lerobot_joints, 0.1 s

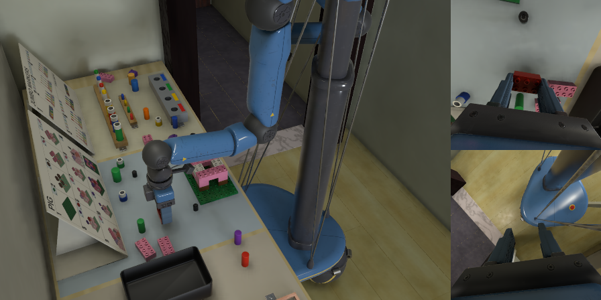R joints -1 -56 141 -1 -96 -4, 72 -218 88, -19 -2 -98, -9 100 0, 46. L joints 38 -6 109 -1 -103 -9, 334 414 54, 0 1 -100, -49 87 1, 46. Torso joints 701. Base. Camera 50 1237 1056, 10 -74 -67, -99 -13 0
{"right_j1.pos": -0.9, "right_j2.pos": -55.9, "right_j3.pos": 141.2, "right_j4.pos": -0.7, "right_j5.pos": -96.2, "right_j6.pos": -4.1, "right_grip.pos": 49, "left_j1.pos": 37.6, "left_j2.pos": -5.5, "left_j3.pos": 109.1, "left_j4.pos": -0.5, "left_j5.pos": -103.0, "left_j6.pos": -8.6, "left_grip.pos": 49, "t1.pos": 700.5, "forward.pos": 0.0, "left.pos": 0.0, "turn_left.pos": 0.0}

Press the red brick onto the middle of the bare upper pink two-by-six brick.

{"right_j1.pos": -1.2, "right_j2.pos": -55.9, "right_j3.pos": 141.2, "right_j4.pos": -0.6, "right_j5.pos": -96.2, "right_j6.pos": -3.8, "right_grip.pos": 49, "left_j1.pos": 32.6, "left_j2.pos": -11.1, "left_j3.pos": 118.8, "left_j4.pos": -1.7, "left_j5.pos": -107.2, "left_j6.pos": -3.5, "left_grip.pos": 38, "t1.pos": 700.5, "forward.pos": 0.1, "left.pos": -0.1, "turn_left.pos": 0.0}
